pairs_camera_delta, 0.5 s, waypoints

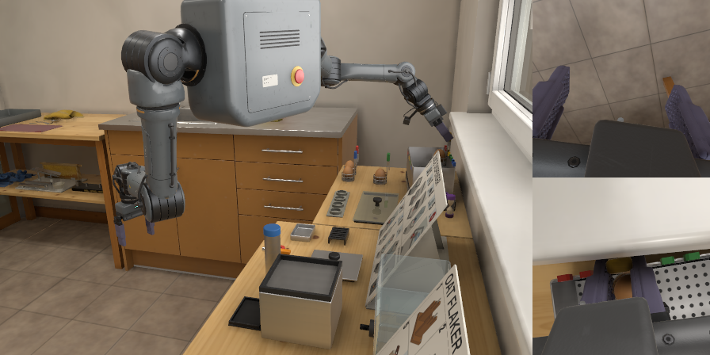R 667 -151 1682, 61 78 11, -23 32 -92, 21. L -418 188 1476, 4 95 31, 68 -26 69, 94. Base. Camera 613, -4 -95 -31

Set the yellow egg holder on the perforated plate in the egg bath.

R: position x=-1 y=+27 z=+9 grip=-8 | L: position x=-1 y=+1 z=+0 | base forward=+0 left=+0 turn_left=+0.0
